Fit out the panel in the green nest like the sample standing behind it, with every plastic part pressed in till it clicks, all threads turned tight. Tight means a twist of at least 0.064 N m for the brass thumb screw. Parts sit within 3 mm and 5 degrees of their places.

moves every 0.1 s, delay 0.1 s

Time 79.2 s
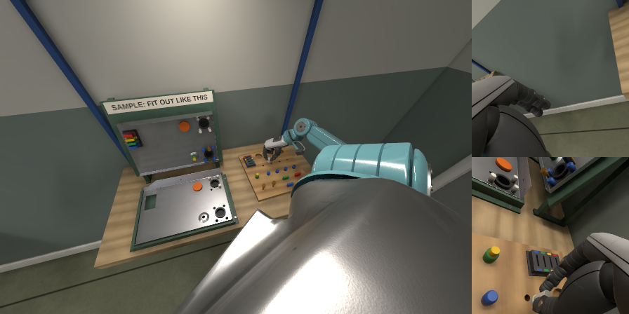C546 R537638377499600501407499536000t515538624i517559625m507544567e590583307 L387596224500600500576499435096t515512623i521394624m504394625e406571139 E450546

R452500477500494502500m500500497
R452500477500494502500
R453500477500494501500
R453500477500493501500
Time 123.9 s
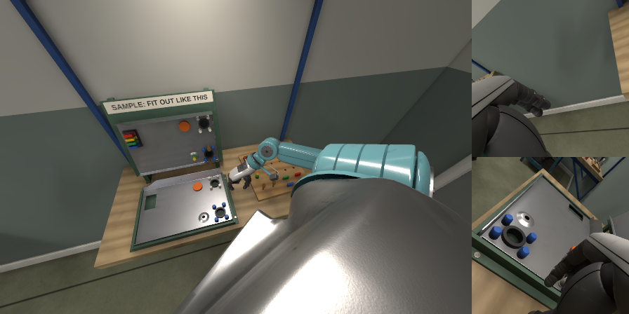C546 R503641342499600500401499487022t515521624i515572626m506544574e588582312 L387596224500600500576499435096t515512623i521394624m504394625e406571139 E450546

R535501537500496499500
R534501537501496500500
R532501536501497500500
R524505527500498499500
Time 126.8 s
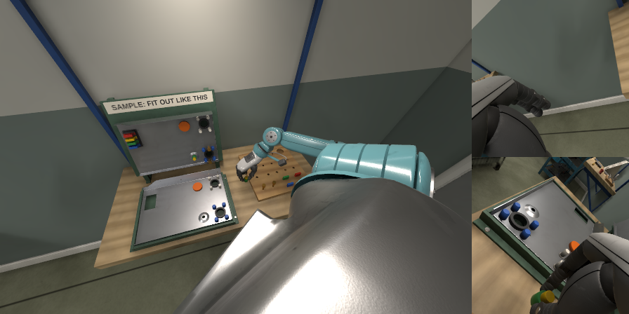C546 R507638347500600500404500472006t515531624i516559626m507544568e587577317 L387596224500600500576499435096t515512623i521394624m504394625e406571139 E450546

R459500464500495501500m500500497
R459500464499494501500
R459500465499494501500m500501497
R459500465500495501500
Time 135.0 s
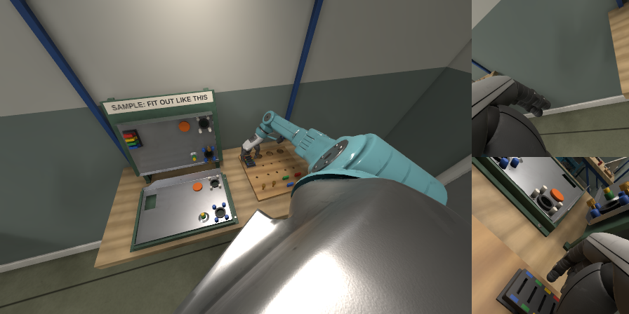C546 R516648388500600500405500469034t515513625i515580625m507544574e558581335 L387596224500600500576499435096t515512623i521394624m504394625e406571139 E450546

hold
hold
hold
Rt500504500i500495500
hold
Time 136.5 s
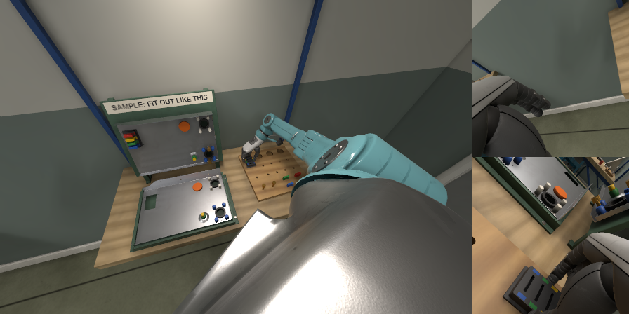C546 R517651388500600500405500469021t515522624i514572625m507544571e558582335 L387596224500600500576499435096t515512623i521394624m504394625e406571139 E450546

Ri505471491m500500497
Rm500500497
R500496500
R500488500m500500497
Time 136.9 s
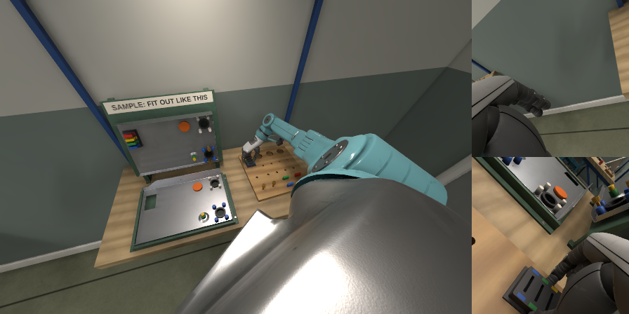C546 R516650388500600500405500469022t515522624i515572625m507544568e558582335 L387596224500600500576499435096t515512623i521394624m504394625e406571139 E450546

R498479497
R494472492m500500497
R485475482500501500500
R475487469
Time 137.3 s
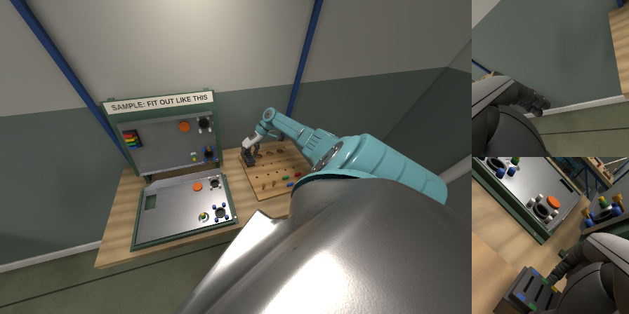C546 R513640384500600500405500470022t515522624i515572625m507544564e566579333 L387596224500600500576499435096t515512623i521394624m504394625e406571139 E450546

R469497461m500501498
R467500459
R467500459
R466500460
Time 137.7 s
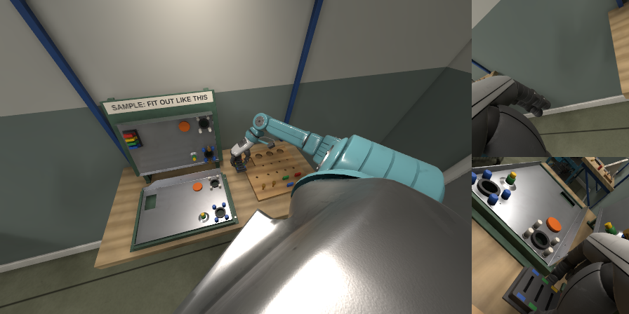C546 R500639367501600500405501470022t515522624i515572625m507545562e571582328 L387596224500600500576499435096t515512623i521394624m504394625e406571139 E450546

R464500464500501501500
R459500469
R455499475
R452499480
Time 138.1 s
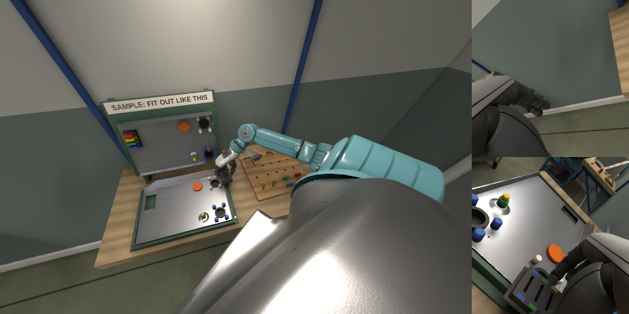C546 R482639353500600500404500471022t515522624i515572625m507545562e565588327 L387596224500600500576499435096t515512623i521394624m504394625e406571139 E450546

R450500484499501500500
R450500485
R450499485
R451499484
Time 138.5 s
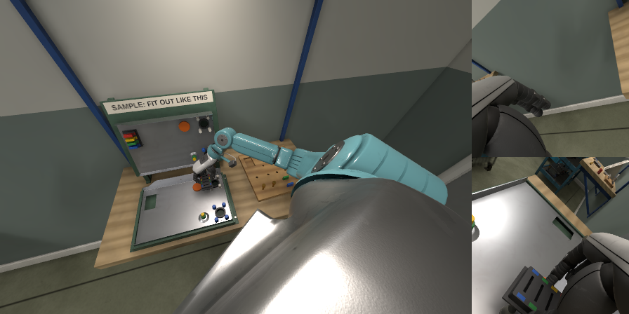C546 R463639347500600499404500472022t515522624i515572625m507545562e552593328 L387596224500600500576499435096t515512623i521394624m504394625e406571139 E450546

R451500484
R451500485501501501500
R450499485
R450499484
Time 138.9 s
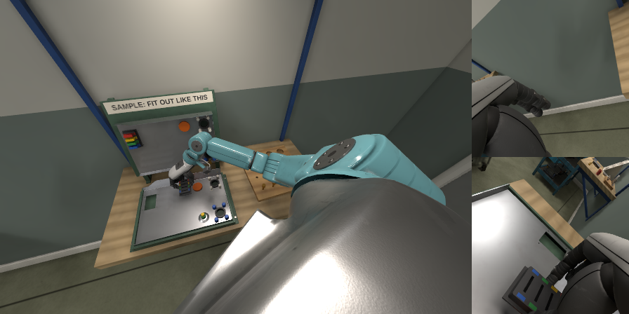C546 R439639340500600500404500473022t515522624i515572625m507545562e528596326 L387596224500600500576499435096t515512623i521394624m504394625e406571139 E450546

R450500484500501500500
R451500484
R452500484
R453502485
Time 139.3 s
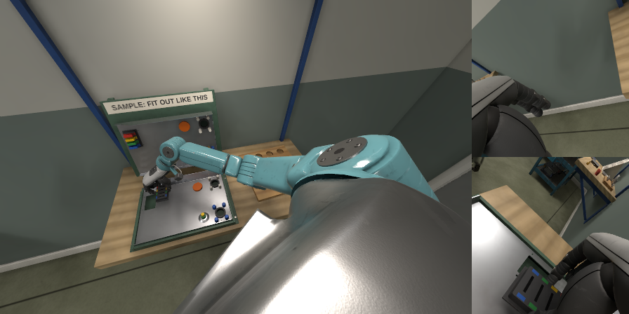C546 R420639334501600500404501473022t515522624i515572625m507545562e513594323 L387596224500600500576499435096t515512623i521394624m504394625e406571139 E450546

R464508489
R482517494
R496518499
hold
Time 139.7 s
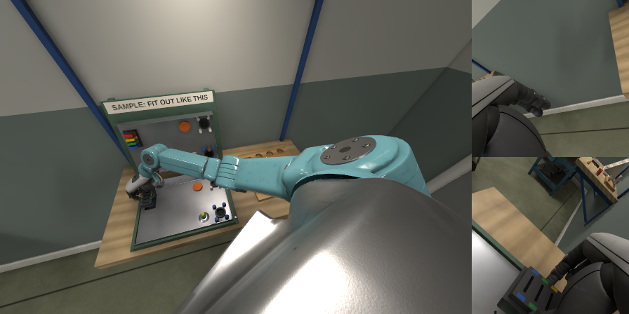C546 R408645330501600500404500473022t515522624i515572625m507545562e498590317 L387596224500600500576499435096t515512623i521394624m504394625e406571139 E450546

hold
R500500500
hold
R500502501500501500500
R500504502
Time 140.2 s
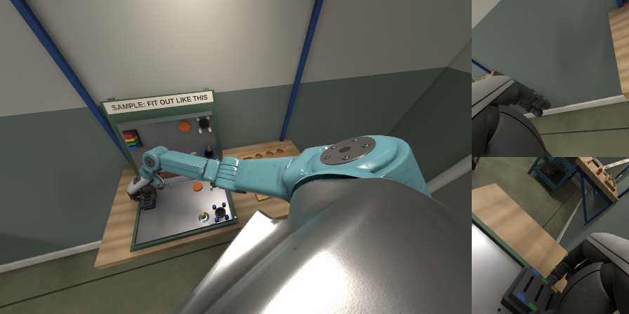C546 R408646330500600500404500474022t515522624i515572625m507545562e498590317 L387596224500600500576499435096t515512623i521394624m504394625e406571139 E450546

R500506501
R500506501499500501500
R500506500
R500506500500500500500
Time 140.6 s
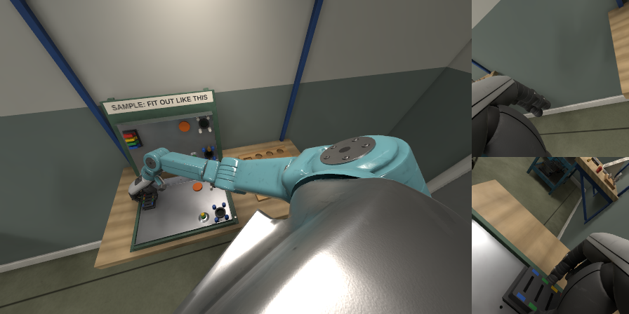C546 R408648330500600499403500474022t515522624i515572625m507545562e497591316 L387596224500600500576499435096t515512623i521394624m504394625e406571139 E450546

R500505500
hold
R500501500
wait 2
R500508500
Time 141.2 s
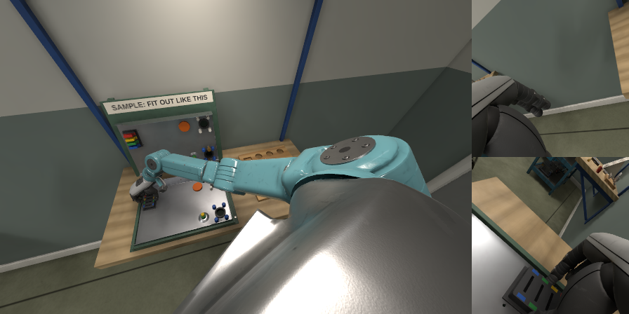C546 R408650330500600499403500474022t515521624i515572625m507545562e497590316 L387596224500600500576500435096t515512623i521394624m504394625e406571139 E450546

R501514499
R502518499
R503521499
R503521499
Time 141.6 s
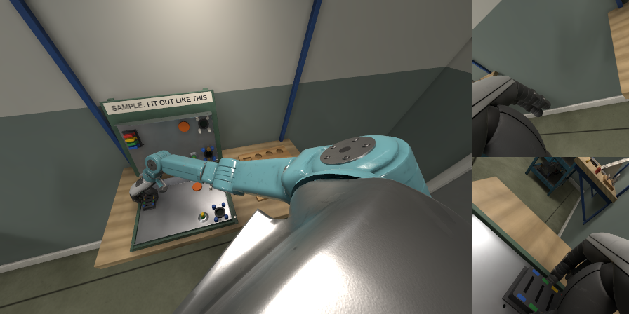C546 R407651331498600500403498474023t515520624i515570625m507545562e495590316 L387596224500600500576500435096t515512623i521394624m504394625e405571139 E450546

hold
hold
hold
R504511500t501516497i502487497
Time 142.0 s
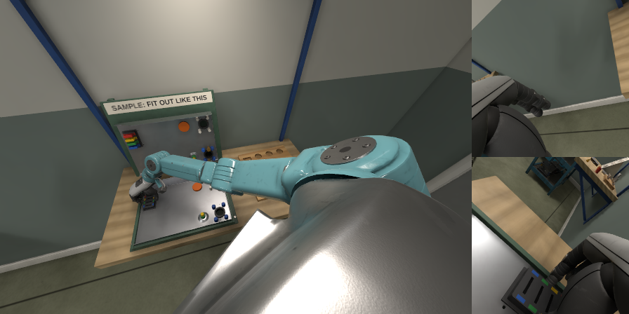C546 R406651331499600500403499474023t515519624i515569624m507545562e494590316 L387596224500600500576500435096t515512623i521394624m504394625e405571140 E450546

R503503501t500501500i500500501
R502501501t500499500i500501500
R502498500t500498500i500501500
R502491500t500498500i500501500
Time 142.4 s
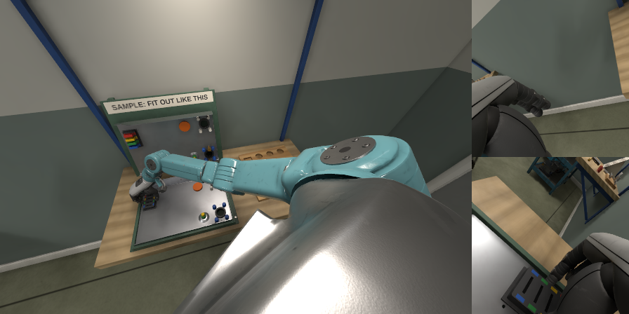C546 R408650330500600500403500474026t515517624i515572625m507545562e497590315 L387596224500600500576499435096t515512623i521394624m504394625e406571139 E450546

R501484501t500497500i500501500
R500487501t500496500i500504500m500499504
Rt500498500i500505500m500499506
Ri500504500m499500507
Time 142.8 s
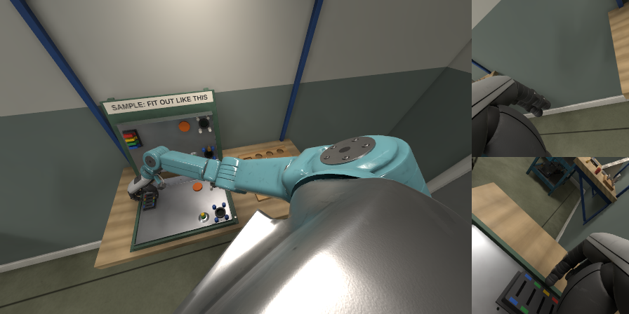C546 R408646330500600499403500474030t515515624i515574625m507545563e498590317 L387596224500600500576500435096t515512623i521394624m504394625e406571139 E450546

Ri500502500m499500506
Rm500500506
Ri500501500
R500500499
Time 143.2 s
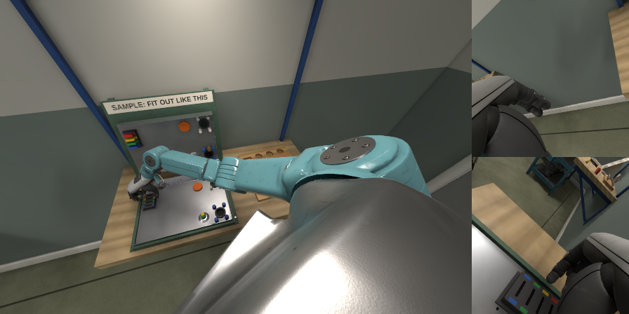C546 R408646330500600499403500474032t515514624i515578625m506544573e498590317 L387596224500600500576499435096t515512623i521394624m504394625e406571139 E450546

R499501499
hold
R500500500
hold
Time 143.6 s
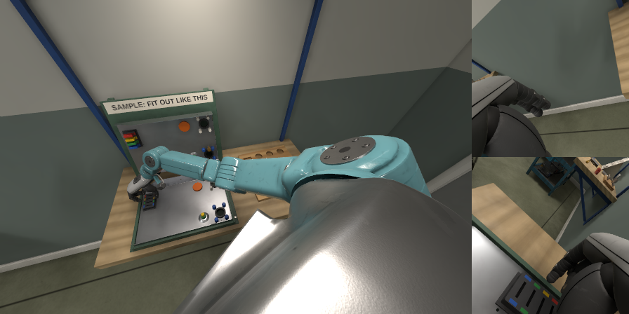C546 R408646330500600499403500474033t515514624i515579625m507544574e497590317 L387596224500600500576499435096t515512623i521394624m504394625e406571139 E450546

hold
R506489501t500501500i500499500
R514480503t501508500i501492500m500500499
R530484507t500502500i500498500m499500500
R545494510t500506500i500494500
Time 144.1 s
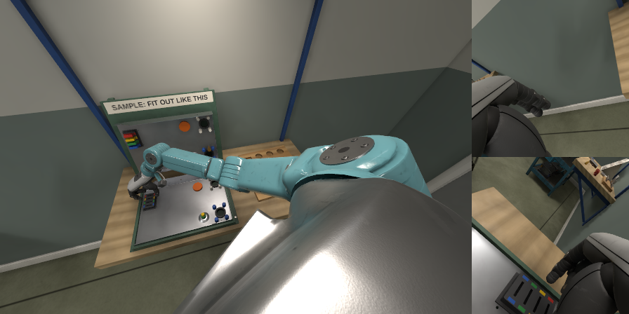C546 R412640331499600500403499474027t515517624i515575625m506544574e505593320 L387596224500600500576499435096t515512623i521394624m504394625e406571139 E450546

R552499512t499500500i500502500m500500501
R552500512499499500500
R552501512t500499500i500502500
R552501512
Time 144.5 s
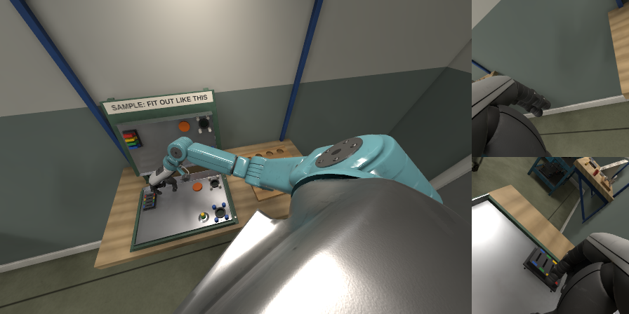C546 R434639336499600500404499474026t515518624i515576625m506544574e527597324 L387596224501600500576499435096t515512623i521394624m504394625e406571139 E450546

R552501512500499499500
R551500512
R551500512
R552500512
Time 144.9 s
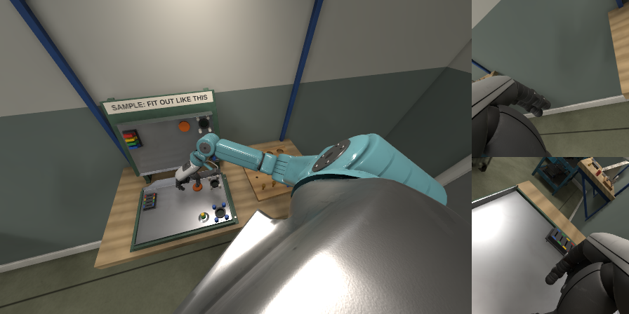C546 R454640341500600500404499473026t515518624i515576625m506544574e543596326 L387596224501600500576499435096t515512623i521394624m504394625e406571139 E450546

R552500512
R552501512500499500500
R551501512
R551500512
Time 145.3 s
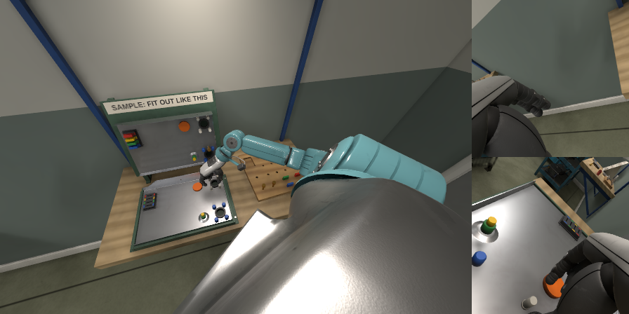C546 R476640346499600500404499472026t515518624i515576625m506544574e564590326 L387596224500600500576499435096t515512623i521394624m504394625e406571139 E450546

R552500511
R552501511500499499500
R552501512
R552501512e526485486
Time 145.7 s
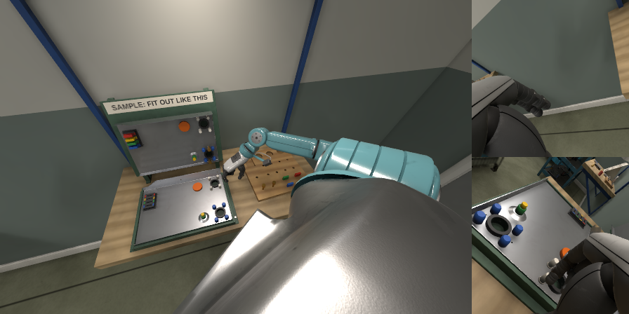C546 R501640351499600500404499471026t515518624i515576625m506544574e584576322 L387596224500600500576500435096t515512623i521394624m504394625e406571139 E450546

R552500512
R552501511
R552501512500499499500
R552501512
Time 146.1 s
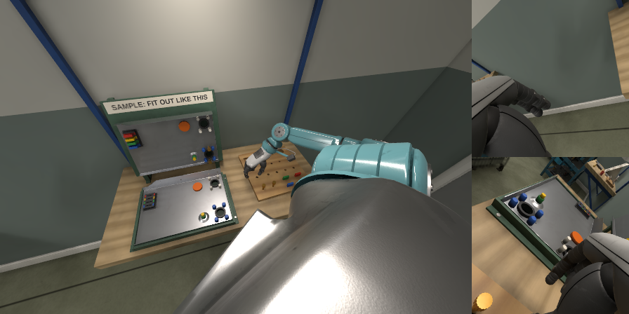C546 R524639356499600500404499471026t515518624i515576625m506544574e592573315 L387596224500600500576500435096t515512623i521394624m504394625e406571139 E450546

R552501511
R552501511
R552501512
R552501512500499499500
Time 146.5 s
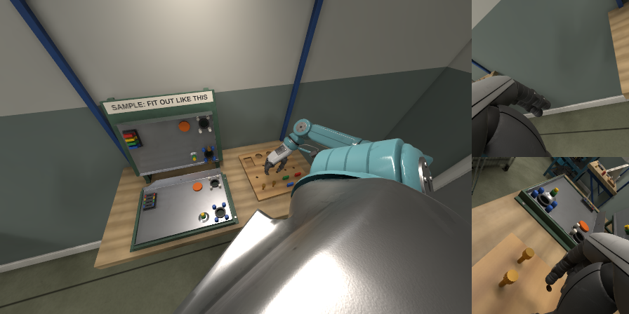C546 R546639362499600500404499470026t515518624i515576625m506544574e596572310 L387596224500600500576500435096t515512623i521394624m504394625e406571139 E450546

R552501511
R550501511e500493507
R539504509e498494509
R526508506
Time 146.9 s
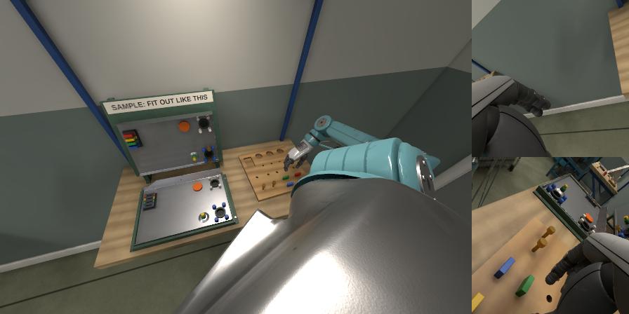C546 R566639366499600500405499470026t515518624i515576625m506544574e596571311 L387596224500600500576500435096t515512623i521394624m504394625e406571139 E450546

R513506503
hold
hold
hold
